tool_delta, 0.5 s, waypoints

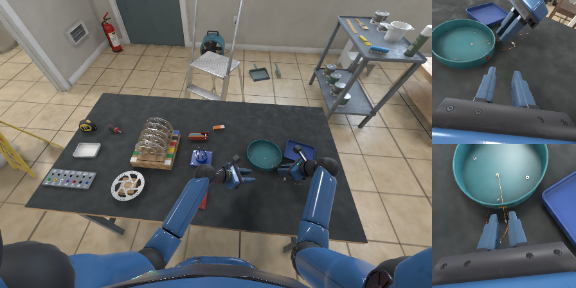R 310 786 430, -39 82 42, 73 0 68, 20. L 143 735 370, 82 53 23, 27 0 -96, 30. Base. Camera 1611, 0 81 59, 100 0 0

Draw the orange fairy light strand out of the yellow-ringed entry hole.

R500500500500500500480 L500500500499500500500 B500500500
